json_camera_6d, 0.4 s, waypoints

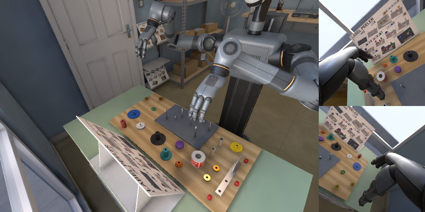R -56 -305 903, 7 77 64, -68 50 -53, 96, tips 17 -13 122, 29 106 123, 6 107 125, -18 107 121. L 164 7 614, 7 77 64, 68 -50 53, 96, tips 17 13 122, 29 -106 123, 6 -107 125, -18 -107 121. Base. Camera 662, -6 -77 -64
{"right": {"position": [-0.056, -0.305, 0.903], "rotation": [0.729, 0.398, -0.557, -0.681, 0.500, -0.534], "gripper": 0.096, "thumb": [0.017, -0.013, 0.122], "index": [0.029, 0.106, 0.123], "middle": [0.006, 0.107, 0.125], "ring": [-0.018, 0.107, 0.121]}, "left": {"position": [0.164, 0.007, 0.614], "rotation": [-0.729, -0.398, 0.557, 0.681, -0.501, 0.534], "gripper": 0.096, "thumb": [0.017, 0.013, 0.122], "index": [0.029, -0.106, 0.123], "middle": [0.006, -0.107, 0.125], "ring": [-0.018, -0.107, 0.121]}, "base": [0.000, 0.000, 0.000]}

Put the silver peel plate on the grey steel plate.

{"right": {"position": [-0.056, -0.304, 0.901], "rotation": [0.729, 0.399, -0.556, -0.681, 0.500, -0.534], "gripper": 0.096, "thumb": [0.017, -0.013, 0.122], "index": [0.029, 0.106, 0.124], "middle": [0.006, 0.107, 0.125], "ring": [-0.018, 0.107, 0.121]}, "left": {"position": [0.166, 0.009, 0.612], "rotation": [-0.729, -0.399, 0.556, 0.681, -0.500, 0.534], "gripper": 0.096, "thumb": [0.017, 0.013, 0.122], "index": [0.029, -0.106, 0.123], "middle": [0.006, -0.107, 0.125], "ring": [-0.018, -0.107, 0.121]}, "base": [0.004, 0.000, -0.033]}
